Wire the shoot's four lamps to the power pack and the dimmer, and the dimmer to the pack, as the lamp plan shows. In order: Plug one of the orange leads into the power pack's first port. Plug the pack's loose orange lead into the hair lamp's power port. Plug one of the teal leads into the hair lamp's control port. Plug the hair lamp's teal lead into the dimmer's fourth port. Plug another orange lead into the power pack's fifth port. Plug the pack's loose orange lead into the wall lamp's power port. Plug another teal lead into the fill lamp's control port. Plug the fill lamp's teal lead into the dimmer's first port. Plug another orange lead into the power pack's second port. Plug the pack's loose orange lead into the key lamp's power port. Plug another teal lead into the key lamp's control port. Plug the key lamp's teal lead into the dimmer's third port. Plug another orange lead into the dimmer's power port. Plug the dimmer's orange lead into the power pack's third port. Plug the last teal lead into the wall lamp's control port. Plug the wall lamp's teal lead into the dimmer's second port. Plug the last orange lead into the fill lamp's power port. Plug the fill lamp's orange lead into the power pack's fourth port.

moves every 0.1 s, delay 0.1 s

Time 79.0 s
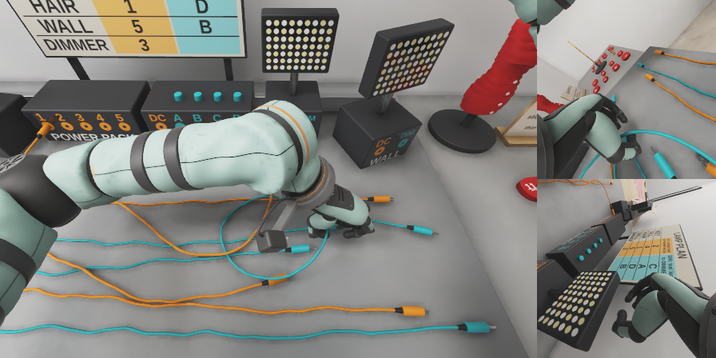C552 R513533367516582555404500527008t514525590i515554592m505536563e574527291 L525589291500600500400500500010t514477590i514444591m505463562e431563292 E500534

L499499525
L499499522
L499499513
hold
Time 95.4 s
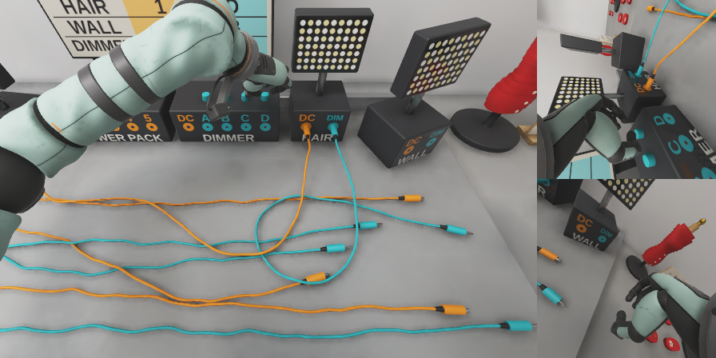C552 R602581298500600499531501595010t515523591i515556591m506536563e626514211 L498572356485582555403500475008t515476590i515446592m506464562e422556292 E500534

B500538499
B500525500
hold
hold
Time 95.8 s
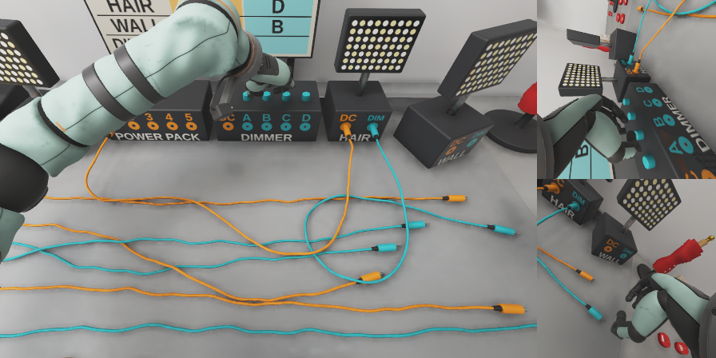C552 R603581298500600499531501595010t515523591i515556591m506536563e628514211 L500572356486582555403500475008t515476590i515446592m506464562e425556293 E500534

hold
hold
hold
R493506500
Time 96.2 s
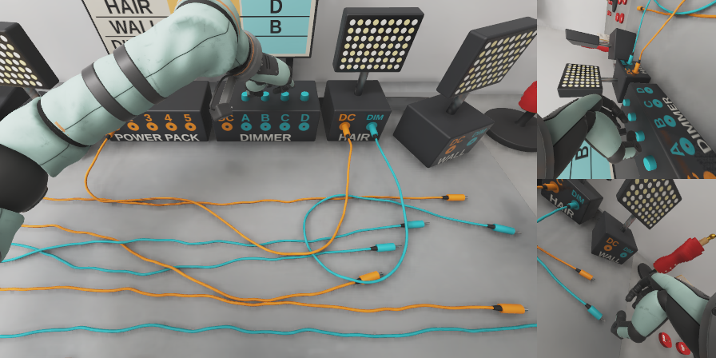C552 R602582298500600499531501595010t515523591i515556591m506536563e626514211 L499571356485582555403499475008t515476590i515446592m506464562e422556293 E500534

R491518501500499500500
R490526502500498500500
R490529502501498500500
R492527501
